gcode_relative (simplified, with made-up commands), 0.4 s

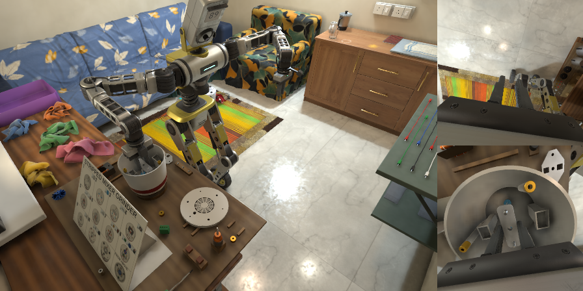R 189 -495 167, -1 -1 -100, 1 100 -1, 29. L 342 303 209, 0 0 -100, 0 -100 0, 23. Base. Camera 951 -807 927, -53 53 -67, 73 68 -3

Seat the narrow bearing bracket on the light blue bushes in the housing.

T1 G91 G1 X0.4 Y-0.1 Z-34.0 A0.0 B0.0 C0.0 S19.1
